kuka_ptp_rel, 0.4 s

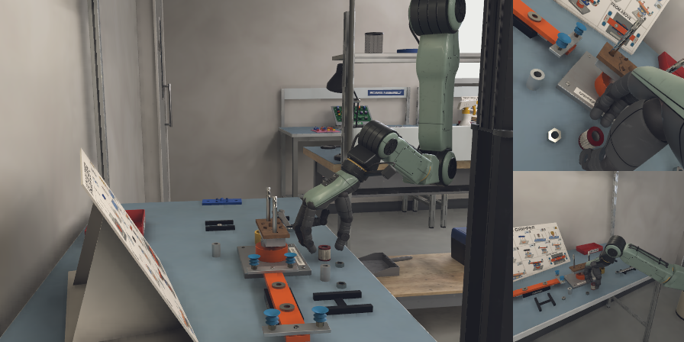R joints -54 -10 124 -24 -85 37, 370 281 38, 0 0 -100, 98 22 0, 45, tips 20 24 149, 31 88 150, 9 88 150, -14 48 79. Torso joints 716. Base. Camera 425 1383 389, 9 -98 -17, -100 -9 -1

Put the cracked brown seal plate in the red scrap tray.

PTP_REL {A1 0.31, A2 4.82, A3 8.16, A4 0.07, A5 -11.82, A6 -5.41}
GRIP(70.1)
SET_thumb({thumb_x -0.1, thumb_y -9.3, thumb_z 0.0})
SET_index({index_x 0.1, index_y 8.7, index_z 0.1})
SET_middle({middle_x 0.0, middle_y 9.9, middle_z 0.0})
